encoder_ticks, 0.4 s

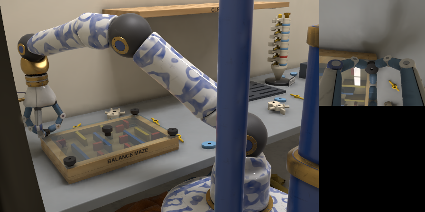R joints -54 42 -30 67 21 77 49, 506 340 51, -1 1 -100, 91 -41 -1, 24, tips 0 -20 132, 18 6 132, -16 13 132. Torso joints 374. Base. Camera -456 540 433, 81 -50 -32, -53 -84 -3
1437,2522,1701,2808,2286,2921,2608,24,0,-20,132,18,6,132,-16,13,132,374,0,0,2048

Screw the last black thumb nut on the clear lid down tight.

1446,2517,1719,2812,2272,2918,2532,9,0,-7,123,-3,1,116,0,-5,118,374,0,0,2048
